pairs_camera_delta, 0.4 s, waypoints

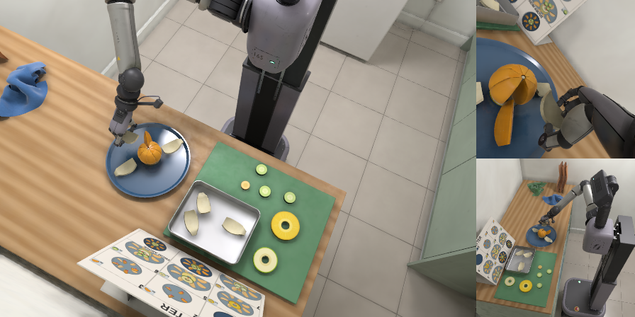R -350 -66 1044, -9 43 90, -46 78 -42, 22, tips 13 15 91, 14 63 91, 5 36 58, -8 34 51. Base. Camera 1016, 10 -42 -90

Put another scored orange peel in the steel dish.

position x=+61 y=+27 z=-64 rotation rx=+0.2 ry=+0.0 rz=+0.0 grip=-14 thumb thumb_x=+0 thumb_y=+3 thumb_z=-1 index index_x=+1 index_y=-4 index_z=-1 middle middle_x=+0 middle_y=+0 middle_z=+1 ring ring_x=+0 ring_y=+0 ring_z=+1 | base forward=+0 left=+1 turn_left=+0.0
